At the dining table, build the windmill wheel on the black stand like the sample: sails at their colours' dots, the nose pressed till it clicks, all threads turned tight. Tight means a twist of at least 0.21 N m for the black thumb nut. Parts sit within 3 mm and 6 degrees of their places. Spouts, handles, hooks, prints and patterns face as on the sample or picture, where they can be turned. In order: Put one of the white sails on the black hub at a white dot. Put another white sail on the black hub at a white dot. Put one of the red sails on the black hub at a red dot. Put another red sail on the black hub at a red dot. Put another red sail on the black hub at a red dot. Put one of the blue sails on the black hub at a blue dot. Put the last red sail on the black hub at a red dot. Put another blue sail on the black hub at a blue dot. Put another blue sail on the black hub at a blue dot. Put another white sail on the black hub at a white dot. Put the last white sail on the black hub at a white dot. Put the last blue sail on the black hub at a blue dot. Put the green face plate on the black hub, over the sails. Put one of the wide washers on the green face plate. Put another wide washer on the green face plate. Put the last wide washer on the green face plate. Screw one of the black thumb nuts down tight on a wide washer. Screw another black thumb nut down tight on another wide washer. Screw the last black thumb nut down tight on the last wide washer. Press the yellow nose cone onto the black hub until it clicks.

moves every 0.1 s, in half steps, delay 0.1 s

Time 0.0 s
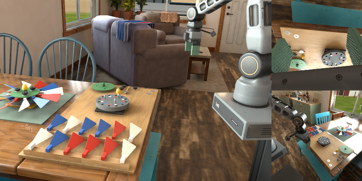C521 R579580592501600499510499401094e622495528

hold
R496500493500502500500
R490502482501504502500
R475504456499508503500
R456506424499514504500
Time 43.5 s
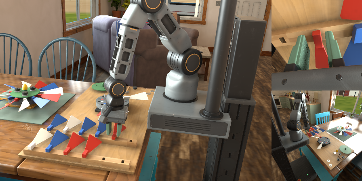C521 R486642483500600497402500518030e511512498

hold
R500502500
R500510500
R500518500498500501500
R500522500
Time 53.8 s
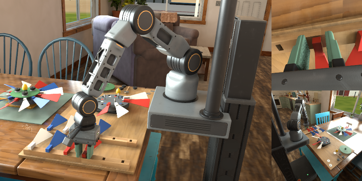C521 R462647451499600497402499519026e503529483

hold
hold
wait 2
R500496500
R500490500
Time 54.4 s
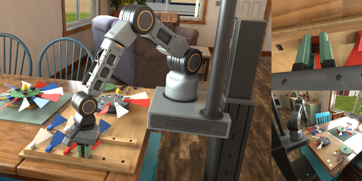C521 R462647451499600497402500519013e503529483

R500478500
R500466500
R500446500
R501430504
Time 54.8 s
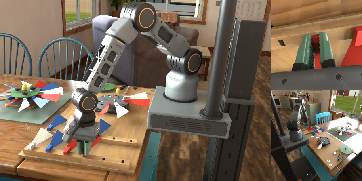C521 R462643451499600497402499519013e505526485

R503430520
R505442540
R510466575
R515488607502500499500
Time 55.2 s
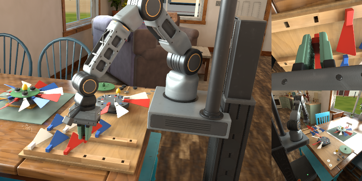C521 R462628457499600496402499518013e511515493

R517500625
R517502632
R519502631502500499500
R518502629
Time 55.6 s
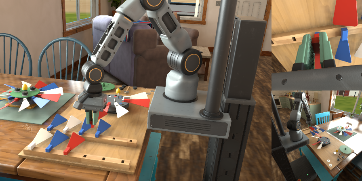C521 R466627480499600496402500519013e513510503

R517500632504500499500
R517500632
R517500632
R517502633503500501500
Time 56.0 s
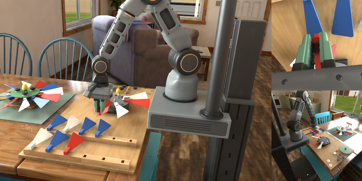C521 R470627507500600497402500518013e515506516

R517502633
R519500633504500499500
R517500633
R517500633
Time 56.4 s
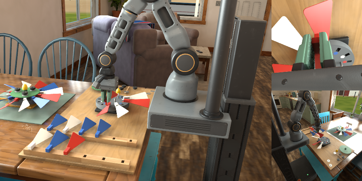C521 R474627535499600498402500518013e517504529

R517500632
R517500633504500501500
R517502633
R517504627
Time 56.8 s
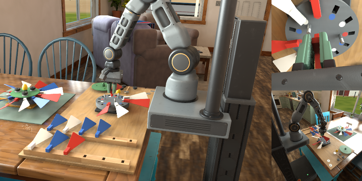C521 R478627563499600498402499519013e519506542

R513518601
R508530567
R501538535
R501538515502500499500
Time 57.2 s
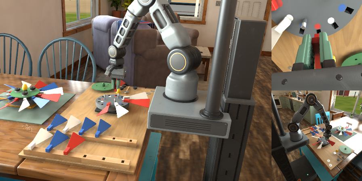C521 R481631584499600499402499519013e519511554

R499524503
R498510501
hold
R500500500
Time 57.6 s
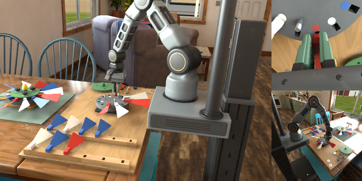C521 R481636585499600500402499519013e516514557

hold
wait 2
R500502500
R500506500501500497500
R500510500
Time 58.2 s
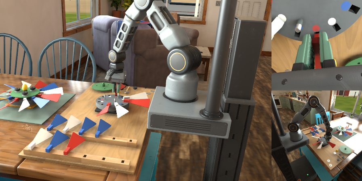C521 R481637585500600500402500519013e516514557

R500510500
R500510500
R501512502
R501514502
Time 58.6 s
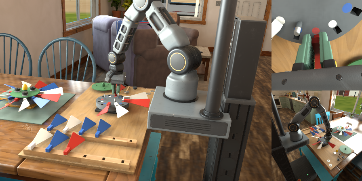C521 R481638585500600500402500519013e515515557

R501514502
R501516502
R501516502
R501514502
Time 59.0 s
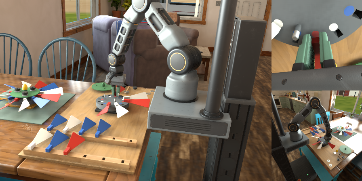C521 R481641585500600500402500518013e513517558

hold
hold
R501504502
R501500502500502500510
R501500502500502500507
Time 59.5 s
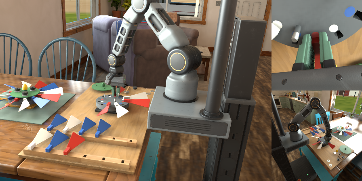C521 R481641585500600500402500519013e513517559

hold
hold
hold
hold
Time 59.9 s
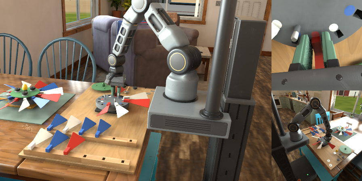C521 R481641586500600500402500519020e513517559

R499498498
R500486500
R499472498
R500460494
R499454484500500500510
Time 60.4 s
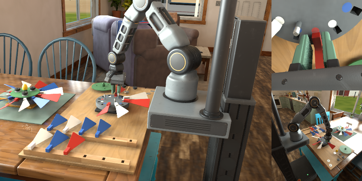C521 R481637585500600500402500519020e514516557

R494468451
R490490415
R485500387498498501500
R483500375
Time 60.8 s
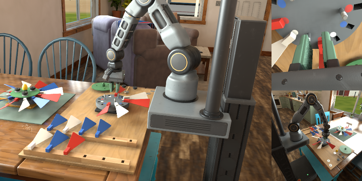C521 R480632572500600500402500519022e517510550

R484500370
R483502368498500501500
R484502366496500501500
R485500368
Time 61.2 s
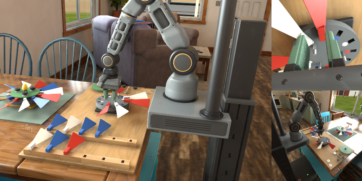C521 R476632541500600499402500518030e514507533

R483500368
R483500368496500499500
R484500366
R484500366
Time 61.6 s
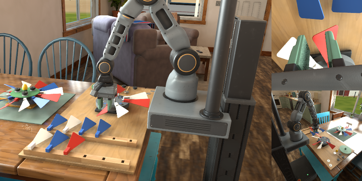C521 R473632517500600498402500518030e513507522

R484506370
R485514379496500501500
R488532409
R490548440
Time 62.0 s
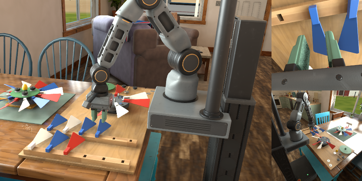C521 R470634491499600498402500518030e511510508

R495544472
R497528491
R500512500
hold
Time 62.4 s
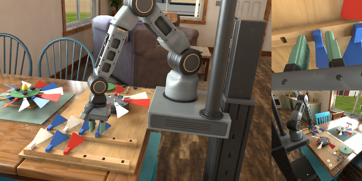C521 R469642486500600497402500518030e505516502

hold
hold
R500510500
R500518500
R500524500
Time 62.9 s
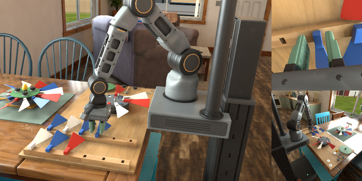C521 R469643486499600497402500518030e504517502

R498522501500500500470
hold
R500504500
hold
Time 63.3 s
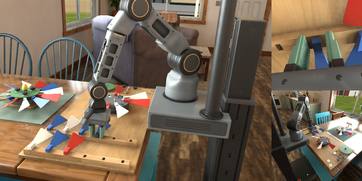C521 R469647486500600497402500518025e502520501

hold
hold
R500498500
R500494500
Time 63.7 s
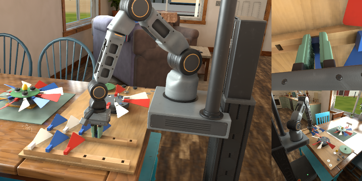C521 R469647486499600497402500518013e502520501

R500488500
R500480500
R500468500
R500446500
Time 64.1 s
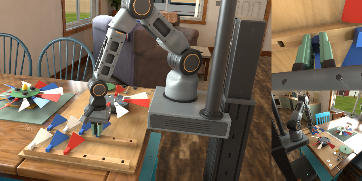C521 R469644486500600497402500518013e503518501

R501430504
R504430520500502500500
R509444539500506500500
R515468575500512500500
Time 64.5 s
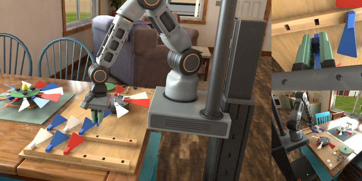C521 R470629490499600497402500520013e514508507

R521490607502518499500
R525500625502520499500
R526500628502520499500
R527500630504520499500
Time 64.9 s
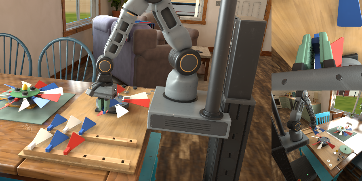C521 R474628511499600497405500532013e517505516

R528502632504520499500
R528502632504520499500
R528500632502520499500
R527500630502520499500
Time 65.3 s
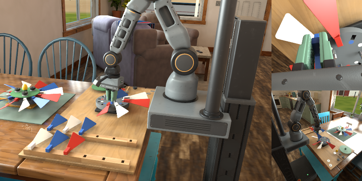C521 R480628538499600498411500546013e520503529

R527502630504520499500
R528502632504520499500
R527502630504520499500
R523510613504518499500
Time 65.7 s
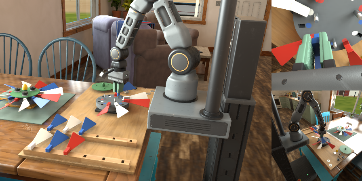C521 R486628566499600498419500558013e522504542

R518522591501514497500
R510534554501508497500
R503542522502504499500
R499532504
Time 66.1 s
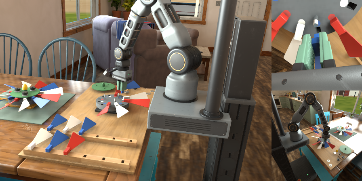C521 R489633581500600499424501565013e522509553

R499516503
R500506500
R500502500
hold
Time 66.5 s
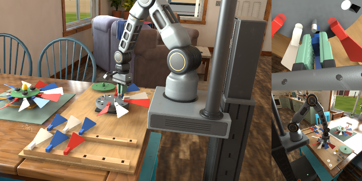C521 R489636581500600500424500565013e519511555

hold
R498500501
R498502501
R498506501
R500510500
R500512500
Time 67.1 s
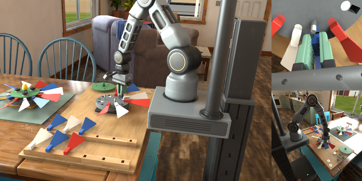C521 R489637582500600500424500565013e518512556

R500512500
R500512500
R500512500
R500514500
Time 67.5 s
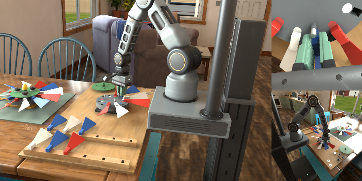C521 R489639582500600500424500565013e517513557

R500516500
R500516500
R500512500
hold
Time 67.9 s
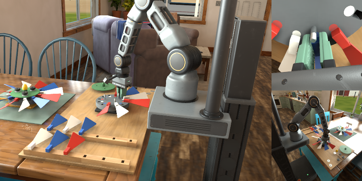C521 R489641582500600500424500565013e516515558

hold
R500500500
hold
hold
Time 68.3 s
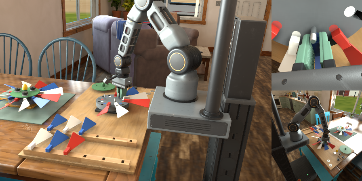C521 R489641582500600500424500565013e516515558

hold
R500500500500500500510
R500500500500500500507
hold
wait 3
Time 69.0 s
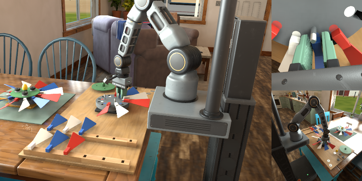C521 R489641582500600500424500565020e516515558

R500498500
R500486500
R499472498
R498458494
R494454483500498500510
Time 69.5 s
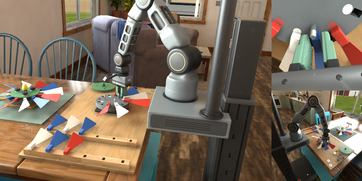C521 R489639581500600500424500565020e518513556

R483468449500494500500
R471490415500490500500
R461500391500486500500
R457500379498484501500
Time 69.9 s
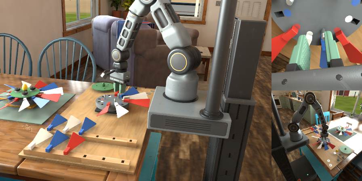C521 R485632571500600500422500562030e519508548

R458500375498486501500
R457500373498486501500
R455500374498484501500
R455500374496484501500
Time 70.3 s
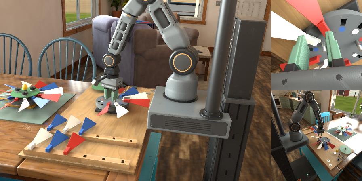C521 R477632546500600500415500553030e515507535

R457502373497486503500
R458502375498486501500
R457500373498486501500
R455500372496486501500
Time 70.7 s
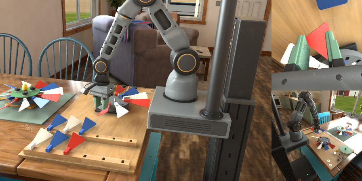C521 R467632519500600500410500544030e510509521

R457500373496484501500
R457500373498484501500
R457500373498484501500
R455500374498486501500
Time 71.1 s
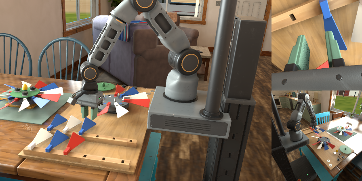C521 R457632489499600499405500532030e506515505

R455500374496486501500
R459504377496486501500
R464518392498486501500
R469534413498490501500
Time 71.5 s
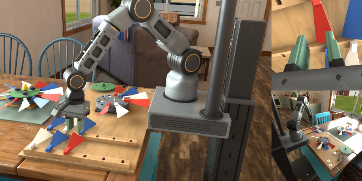C521 R449632467499600497403500523030e503522495

R480546448498494501500
R490546478
R496530495
R498512501
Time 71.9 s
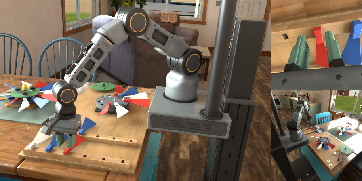C521 R445641454499600497402500518030e498533487

hold
hold
R500504500
R500512500
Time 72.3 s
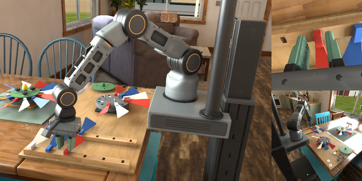C521 R445642454499600497402500518030e498533487

R498520501
R498522501
R498522501499500498470
R500514500
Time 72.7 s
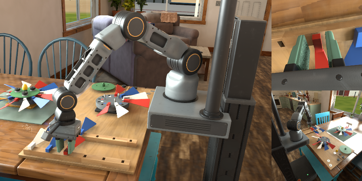C521 R444645454499600497402500518030e497535487

hold
hold
hold
hold
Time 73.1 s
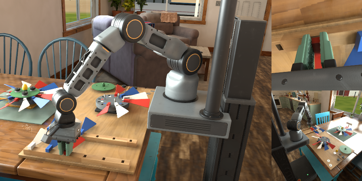C521 R444647454500600496402500518013e496537487

hold
R500496500
R500490500
R501478502
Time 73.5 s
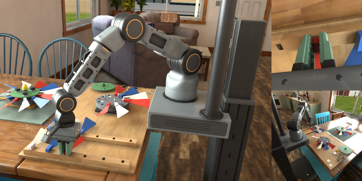C521 R444647454500600497402501518013e496537487

R501466502
R501444502
R501428504
R502428518500494500500
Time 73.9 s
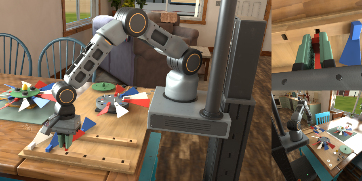C521 R445638454500600496402500518013e498532488

R505444540502486499500
R510468575502472499500
R515488607502458499500
R517498625502452499500
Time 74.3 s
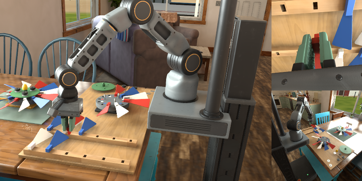C521 R446628466500600497400500503013e503522495

R516502630503450501500
R518502629503450501500
R519500631502450499500
R517500632502450499500
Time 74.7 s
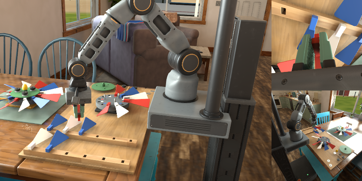C521 R450628494501600497406500467013e505515507

R516500630503452501500
R517500632504450501500
R517500632504450501500
R517502632503450501500
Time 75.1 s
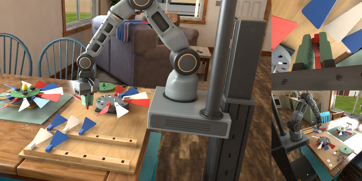C521 R454627521501600499424500435013e507511521

R517500633503450501500
R517500633503450501500
R515500632503450501500
R515504628503452501500
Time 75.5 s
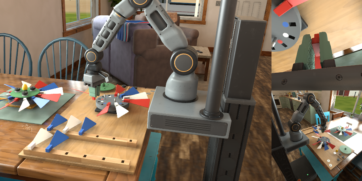C521 R458627549500600499452499412013e509511534

R515508619502454499500
R510522587502466499500
R505536553503480501500
R501538521503492501500
